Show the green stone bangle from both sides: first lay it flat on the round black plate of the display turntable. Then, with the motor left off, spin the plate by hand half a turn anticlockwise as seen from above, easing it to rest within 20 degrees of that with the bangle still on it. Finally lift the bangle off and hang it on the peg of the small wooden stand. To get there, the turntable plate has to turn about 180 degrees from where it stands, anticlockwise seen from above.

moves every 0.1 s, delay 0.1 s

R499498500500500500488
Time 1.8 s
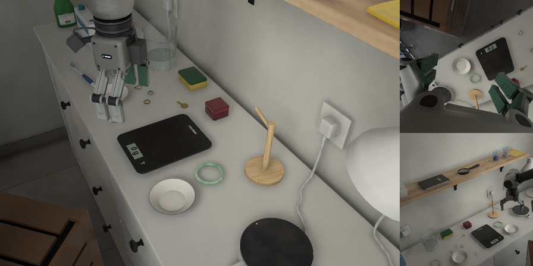C540 R469610399500600500525500597112

R501501501
R505506502500499500500
R514514505500498500500
R523522508500496500500
R530529511500494499500
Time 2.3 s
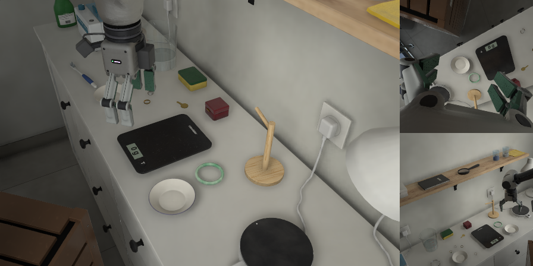C540 R475616401500600500522500598100

R533533512500493499500
R534535512501492499500
R535536512501492499500
R534536512500492499500
R534537512500491499500
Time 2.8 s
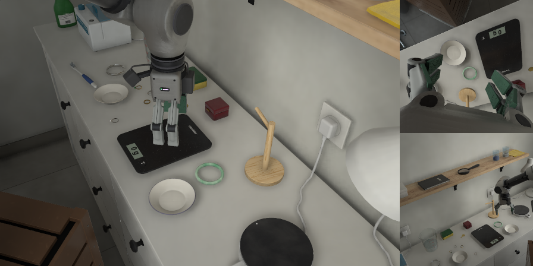C540 R493635408500600500508500600100

R533538511501491499500
R531539511501492499500
R528540510501493499500
R524541509500493499500
R518538506500495499500
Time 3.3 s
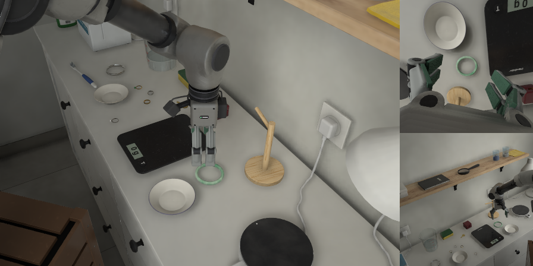C540 R509657413500600499493501600100

R510531503501497499500
R503521501
R500512500501499499500
R499506500
hold
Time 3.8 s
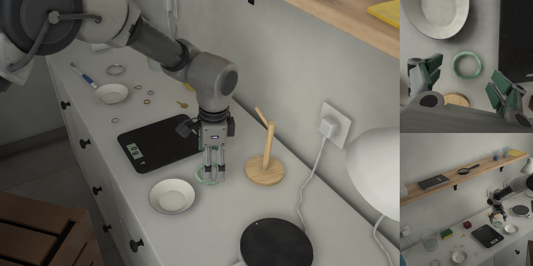C540 R512668414500600500490500599100

hold
R499498500500500500500
hold
R499500500
R498505499
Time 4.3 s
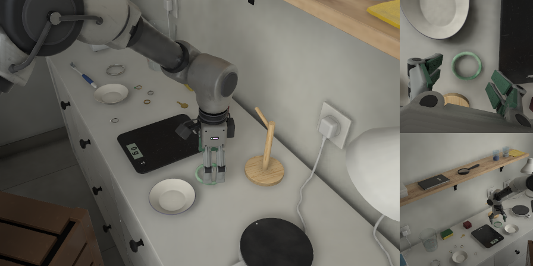C540 R512669415500600500490500599100

R497512499
R498515499
R498513499
R499507499
hold
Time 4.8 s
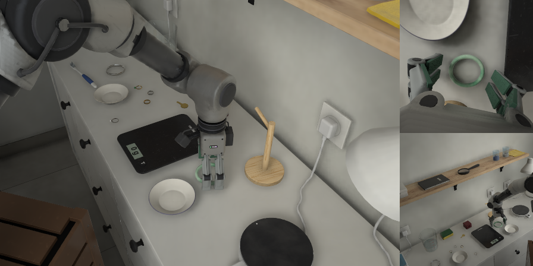C540 R511676414500600500490500599100

hold
R499498499500500500463
hold
hold
hold
hold
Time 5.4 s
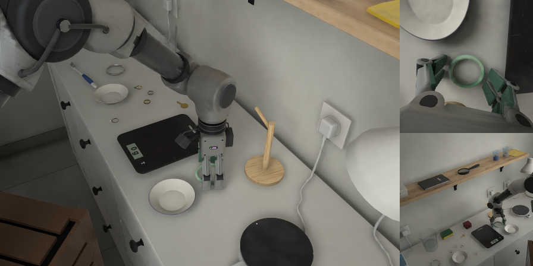C540 R511675415500600500490500599071

hold
R499499500
hold
R499499500500500500490
hold
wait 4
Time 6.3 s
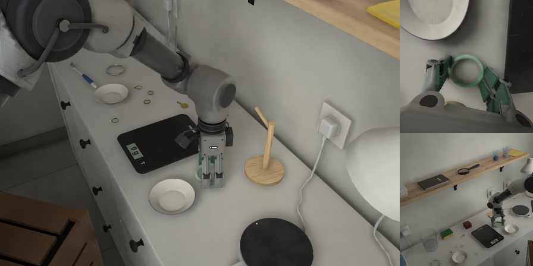C540 R511675414500600500490500599071

hold
R499493499
R499484499500501500500
R501470496500504499500
R505461489500508500500
R513465475500511500500
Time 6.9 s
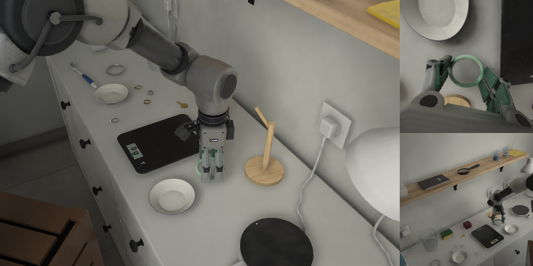C540 R513665413500600500496500600071

R520476462500513500500
R525488454500515500500
R526494453499517500500
R526498452499517500500
R527498452499517500500
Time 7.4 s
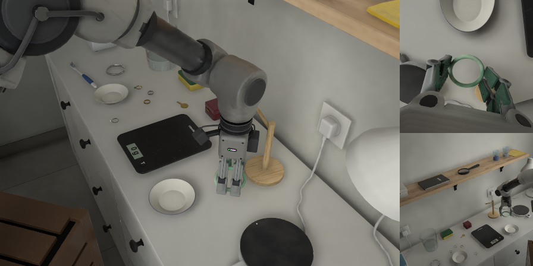C540 R524659393500600500520500598071

R527498452500517500500
R526498452500516499500
R526499453499514499500
R525501455499513499500
R520504463499510500500
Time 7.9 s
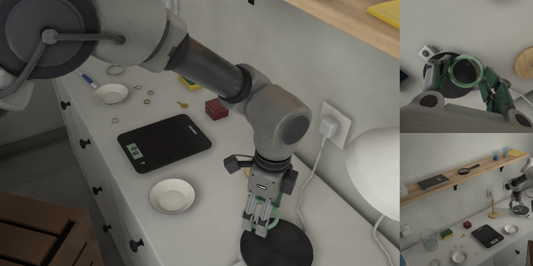C540 R540659366500600500549500587071

R514507473500507500500
R508508484
R503506492
R500502498499500499500
R499500500
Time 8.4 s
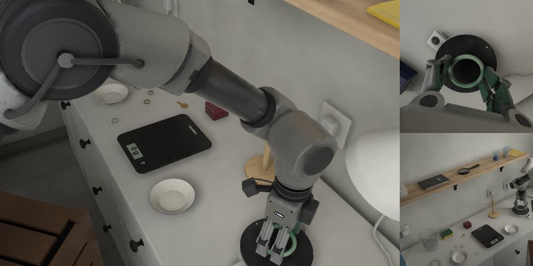C540 R545663358500600500555500584071

hold
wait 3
R498497500
hold
hold
hold
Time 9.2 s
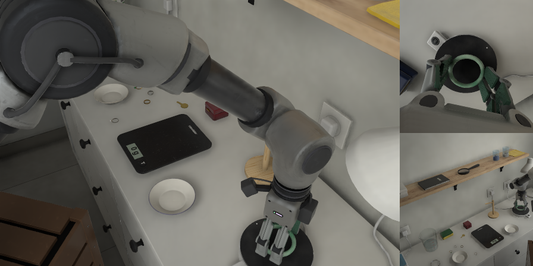C540 R544663358500600500555500584071

R499502499
R499506498
R499508498
R499507499501501500523
R499504500
R499500500500500500500
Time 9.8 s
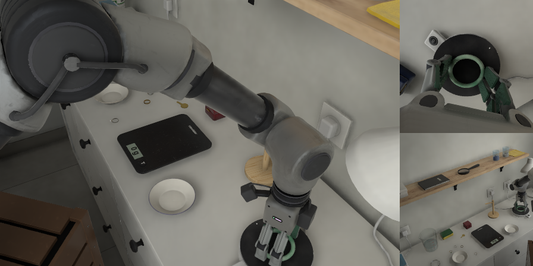C540 R544667357500600500556500583071

hold
hold
hold
hold
hold
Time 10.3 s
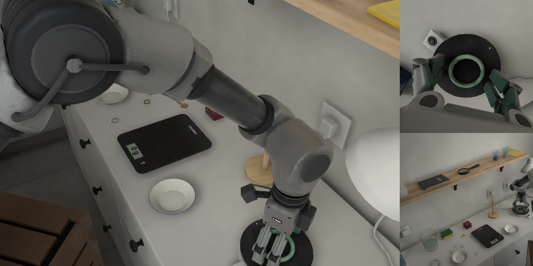C540 R544667357500600500555500583094

R499501499
R498503499
R498505499
R499504500500499500500
R499502500500495500500
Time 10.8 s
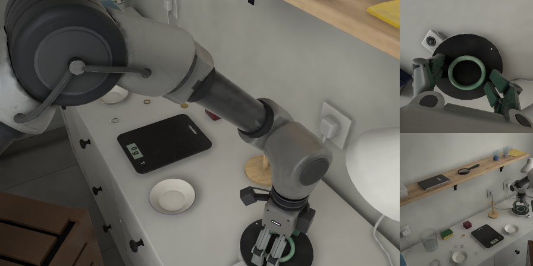C540 R544669357500600500555500584094

R499501500500490500500
R499501500500481500500
R499501500500471500500
R499501500500461500500
R499501500500453500500
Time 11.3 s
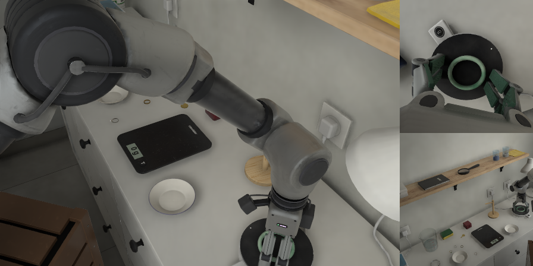C540 R544669357500600500516500599094

R499501500500449500500
R499501500500448500500
R499501500500448500500
R499501500500448500500
R499501500500448500500
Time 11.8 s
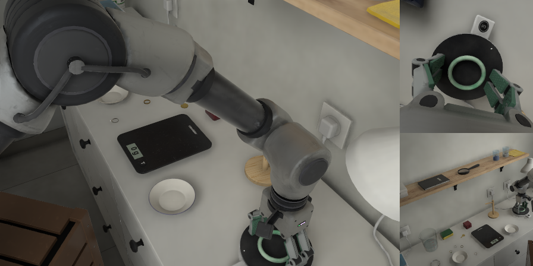C540 R544669357500600500437500578094

R499501500500448500500
R499501500500448500500
R499501500500448500500
R499501500500448500500
R499501500500448500500
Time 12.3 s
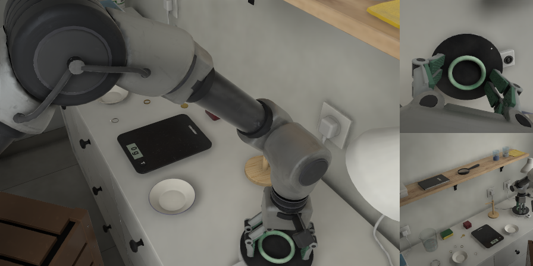C540 R544669357501600500401501485094

R499501500500450500500
R498501500500454500500
R498501500500463500500
R498501500500473500500
R498501500500482500500
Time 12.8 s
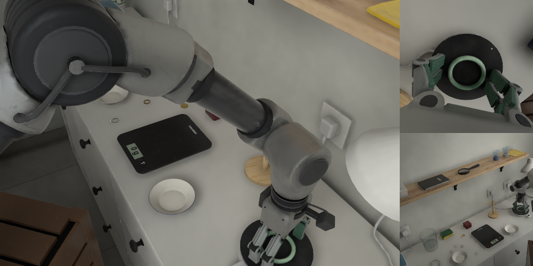C540 R544669357501600500437500423094

R498501500500489500500
R498501500500495500500
hold
hold
R498499500500500500503
R499497499
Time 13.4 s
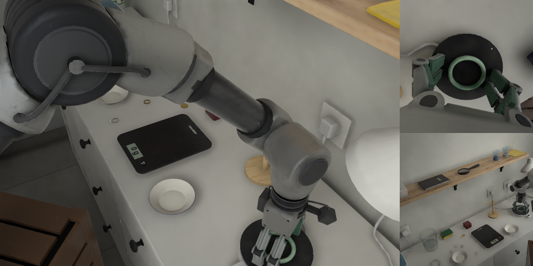C540 R544669357501600500445500417094

R500492498496500495500
R502488497493500489500
R502488497491500486500
R502491496490500485500
R502494497489500485500
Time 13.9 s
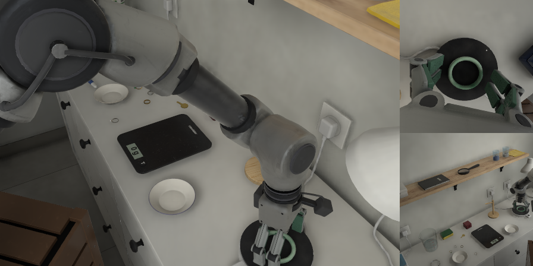C540 R545665356515598490445500417097

R502495498490500485500
R502497498491500485500
R501498498492499486500
R501498499494499490500
R500498500496499493500
